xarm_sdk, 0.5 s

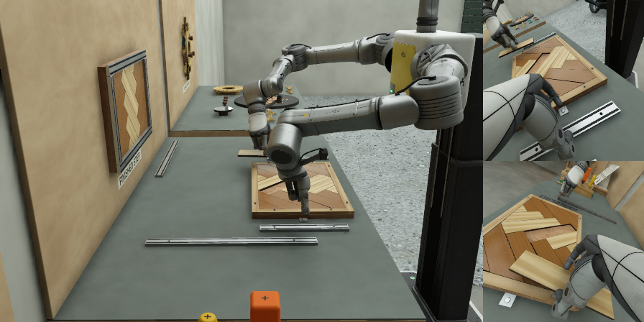R 572 -14 70, -23 -1 -97, 17 98 -5, 26, tips 15 21 123, 17 77 124, 7 48 68, -11 46 60. L 493 439 57, -24 11 -97, 7 99 10, 33, tips 14 -17 124, 16 -85 125, 7 -47 80, -11 -44 71. Base. Camera 661 1563 579, 0 -95 -32, -100 0 -2
right.set_servo_cartesian([572.1, -14.4, 70.4, -176.8, -12.8, 169.2])
right.set_gripper_position(214)
right.move_thumb(14.7, 20.6, 122.5)
right.move_index(17.2, 77.5, 124.2)
right.move_middle(7.2, 48.2, 68.0)
right.move_ring(-10.8, 46.3, 60.4)
left.set_servo_cartesian([492.8, 438.7, 56.9, 174.0, -14.0, 177.5])
left.set_gripper_position(268)
left.move_thumb(14.0, -17.0, 123.7)
left.move_index(15.8, -84.6, 125.2)
left.move_middle(6.9, -47.2, 80.3)
left.move_ring(-10.7, -43.6, 71.4)
base.move(0.0, 0.0, 0.0)

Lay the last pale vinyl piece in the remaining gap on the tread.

right.set_servo_cartesian([536.6, 97.6, 69.4, -175.9, -13.6, 203.3])
right.set_gripper_position(90)
right.move_thumb(15.7, 33.4, 119.5)
right.move_index(19.0, 64.4, 119.9)
right.move_middle(7.1, 48.2, 67.9)
right.move_ring(-10.8, 46.3, 60.3)
left.set_servo_cartesian([493.3, 450.9, 26.1, 173.4, -14.1, 178.9])
left.set_gripper_position(273)
left.move_thumb(13.9, -17.1, 123.7)
left.move_index(15.8, -84.8, 125.3)
left.move_middle(6.9, -46.5, 80.2)
left.move_ring(-10.7, -43.5, 71.5)
base.move(0.0, 0.1, 0.0)
